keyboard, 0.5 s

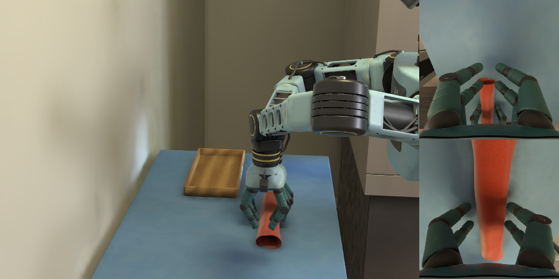R 150 722 1610, 0 100 0, 99 0 -13, 58, tips 19 -37 131, 19 37 131, -19 37 131, -19 -37 131. L 123 649 1407, 0 100 0, -99 0 13, 20, tips 18 18 131, 19 -18 131, -19 -18 131, -19 18 131. Base. Camera 754, 0 31 95, 100 0 0

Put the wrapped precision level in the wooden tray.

R> f2 x5 thumb 0 5 0 index 0 -5 0 middle 0 -5 0 ring 0 6 0 L> x1
